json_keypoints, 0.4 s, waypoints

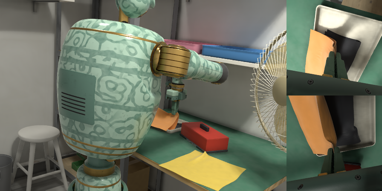R 520 -23 95, 0 1 -100, 98 -19 0, 3. L 554 161 95, 0 -1 -100, 98 -19 0, 2. Base. Camera -822 -763 519, 80 56 -22, 59 -80 8
{"right": {"points": [520.1, -24.7, 215.4, 509.1, -21.2, 95.4, 531.2, -25.6, 95.4]}, "left": {"points": [554.9, 161.8, 214.9, 565.3, 158.7, 94.8, 543.3, 162.9, 94.9]}, "base": [0.0, 0.0, 0.000]}

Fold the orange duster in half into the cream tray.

{"right": {"points": [546.3, -29.5, 198.6, 534.1, -26.4, 78.5, 559.0, -31.1, 78.6]}, "left": {"points": [580.8, 156.2, 198.3, 590.7, 153.3, 78.3, 571.1, 157.1, 78.3]}, "base": [0.3, -0.1, 0.000]}
